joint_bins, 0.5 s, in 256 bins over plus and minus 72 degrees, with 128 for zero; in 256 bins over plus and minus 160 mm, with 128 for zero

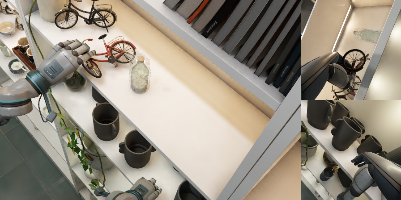R joints 159 52 71 117 77 106 -153, 408 -123 40, 0 0 -100, 100 0 0, 93, tips 15 -10 122, 21 103 119, 4 105 123, -13 105 119, -28 101 98. L joints 148 38 98 75 -90 -70 29, 523 155 416, 90 13 -40, -42 45 -79, 4, tips 16 -43 119, 21 -65 123, 4 -58 122, -12 -55 120, -28 -57 108. Torso joints 841. Camera 95 -308 1098, 50 29 -82, 58 -81 7

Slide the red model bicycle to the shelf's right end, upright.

128 128 128 128 128 128 128 255 128 128 128 128 128 128 128 128 128 128 128 128 128 128 128 127 123 131 121 127 129 109 0 128 128 128 128 128 128 128 128 128 128 128 128 128 128 128 129
